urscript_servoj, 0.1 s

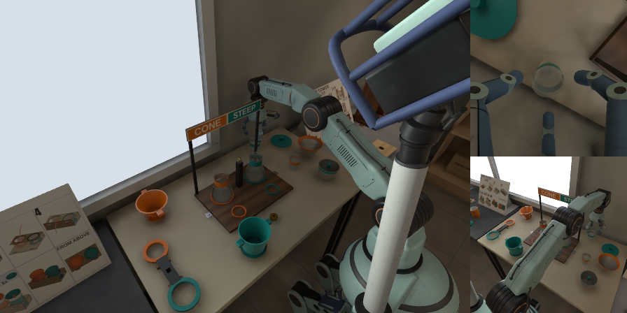R joints 8 49 42 1 78 -102, 647 -86 102, 0 0 -100, -7 100 0, 76, tips 0 -46 147, 40 23 147, -40 23 146. Torso joints 169. Base. Camera -103 675 841, 59 -49 -64, -64 -77 0
servoj([0.1317, 0.8597, 0.7315, 0.0256, 1.3579, -1.7736])
rq_move(119)
set_thumb([0.000, -0.046, 0.147])
set_index([0.040, 0.023, 0.147])
set_middle([-0.040, 0.023, 0.146])
set_torso([0.169])
set_base([0.000, 0.000, 0.0000])

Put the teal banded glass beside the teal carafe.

servoj([0.1319, 0.8589, 0.7389, 0.0262, 1.3497, -1.7740])
rq_move(118)
set_index([0.039, 0.023, 0.147])
set_middle([-0.041, 0.023, 0.146])
set_base([0.000, 0.000, 0.0001])
